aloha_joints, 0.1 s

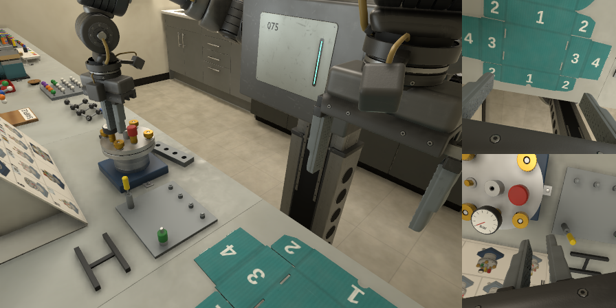R joints 119 27 -116 111 -70 20 147, 497 -204 199, 0 0 -100, -42 91 0, 20. L joints -26 139 40 121 -67 37 157, 424 346 323, 0 0 -100, 0 -100 0, 110. Torso joints 752. Base. Camera 697 438 517, -56 -63 -53, -76 65 3
[-0.456, 2.430, 0.703, 2.105, -1.172, 0.652, 2.738, 1.00, 2.075, 0.471, -2.018, 1.935, -1.225, 0.342, 2.562, 0.18, 0.752, 0.000, 0.000, 0.000]

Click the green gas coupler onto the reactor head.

[-0.456, 2.428, 0.703, 2.107, -1.171, 0.651, 2.739, 1.00, 2.007, 0.348, -2.003, 1.878, -1.181, 0.307, 2.554, 0.18, 0.753, 0.000, 0.000, 0.000]
